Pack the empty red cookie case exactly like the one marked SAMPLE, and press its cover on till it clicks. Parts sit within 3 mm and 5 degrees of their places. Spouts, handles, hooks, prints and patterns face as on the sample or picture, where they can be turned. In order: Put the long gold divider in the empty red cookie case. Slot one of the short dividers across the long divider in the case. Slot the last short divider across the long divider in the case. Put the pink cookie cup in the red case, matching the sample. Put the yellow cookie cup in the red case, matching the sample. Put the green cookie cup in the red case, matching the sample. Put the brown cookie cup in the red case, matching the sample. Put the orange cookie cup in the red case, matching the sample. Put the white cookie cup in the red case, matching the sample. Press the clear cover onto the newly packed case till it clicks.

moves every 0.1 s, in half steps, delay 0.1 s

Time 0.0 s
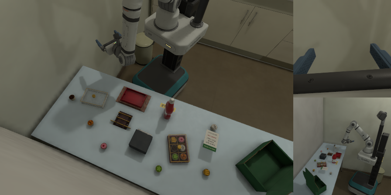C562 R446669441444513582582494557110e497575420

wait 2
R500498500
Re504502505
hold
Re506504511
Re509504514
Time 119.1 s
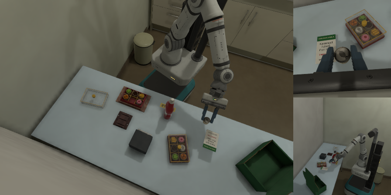C562 R574688318479562424406510534033e560600439

R412432508491474511500
R405442513492476512500
R401454520493478514500
R396468527495480515500
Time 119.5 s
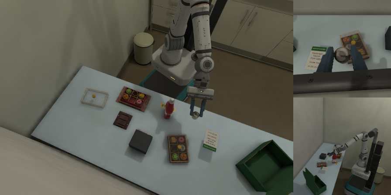C562 R555675320491556418401505514033e553598452

R394482531499482517500
R395492535500484518500
R397502539502484517500
R398514544503484516500
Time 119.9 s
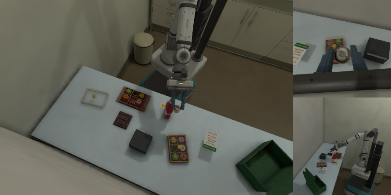C562 R534671328495554416400493501033e552597459

R399526545506484513500
R406538550508484512500
R411548550511482509500
R420558554511480506500
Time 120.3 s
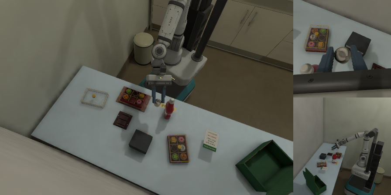C562 R513677338501558418402484487033e550597457

R427568556511480501500
R435574556510478496500
R441578557510478494500
R442580555508482491500
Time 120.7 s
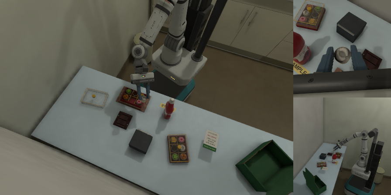C562 R498691350514563424405486471033e539599448

R444580554507488486500
R448580550508494485500
R456578541508502485500
R474564525506504489500
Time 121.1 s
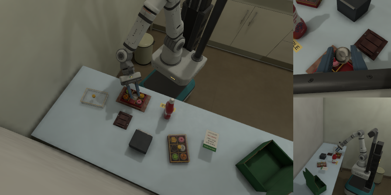C562 R487708361527565429407497463033e523604440

R491546511
R500522503
R500508500
hold
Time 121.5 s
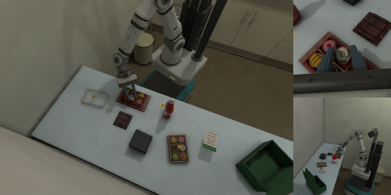C562 R485716363528565429407501465033e518606438

hold
hold
R503506500503502500500
R503514500
R502518499503502500500
